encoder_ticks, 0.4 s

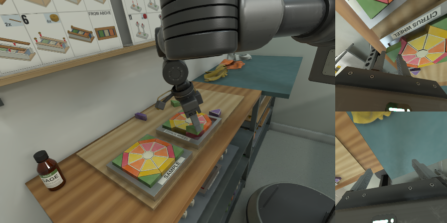R joints 127 27 -121 96 -75 31 154, 546 -253 274, 0 0 -100, 0 -100 0, 110. L joints 112 78 -122 117 -76 16 7, 340 454 87, -15 -25 -96, 85 -52 0, 32. Torso joints 729. Base. Camera -9 827 420, 71 -52 -47, -63 -77 -10
3495,2357,670,3135,1199,2404,3796,110,3322,2936,655,3384,1180,2228,2124,32,729,0,0,2048

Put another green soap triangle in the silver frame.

3495,2357,670,3135,1199,2404,3796,110,3312,2934,653,3382,1189,2223,2120,29,729,0,0,2048
